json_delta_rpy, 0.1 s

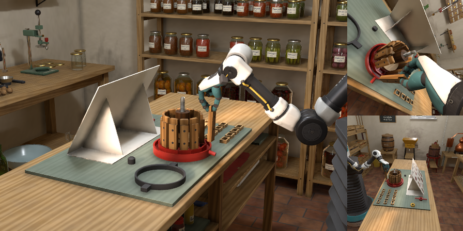R 513 -330 189, -9 -30 -95, 94 -33 1, 5, tips 15 37 124, 24 57 125, 7 56 126, -10 42 56, -22 41 51. Base. Camera 473 1258 639, 10 -95 -29, -99 -11 0

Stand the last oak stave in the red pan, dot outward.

{"arm": {"position": {"x": 2.8, "y": 3.6, "z": -0.7}, "rotation": {"roll": 0.1, "pitch": 0.0, "yaw": -0.2}, "grip": 0.00}}
